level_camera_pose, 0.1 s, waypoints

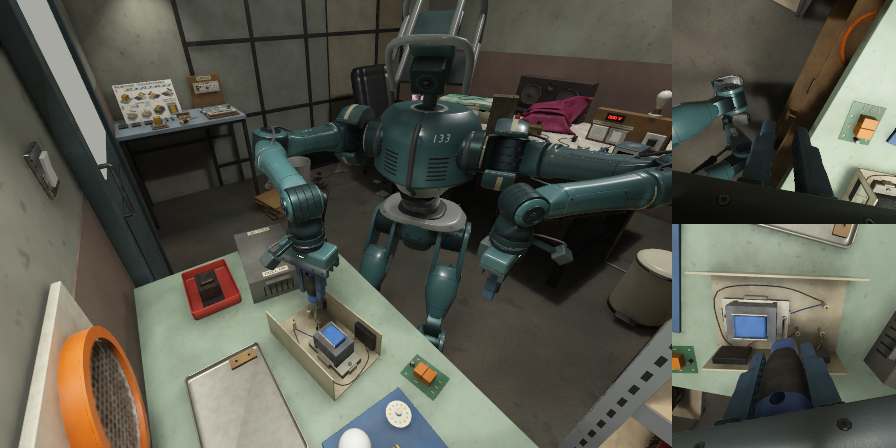R -64 475 462, 1 100 0, -85 1 52, 31. L 314 491 463, 0 100 1, -72 0 -69, 18. Base. Camera 662, -2 56 83, 100 3 0
R484619366501600500415501552031 L578623366500600501428500431018 B500500500

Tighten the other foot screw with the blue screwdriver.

R485624367501600499414501551000 L578623366501600500427501431018
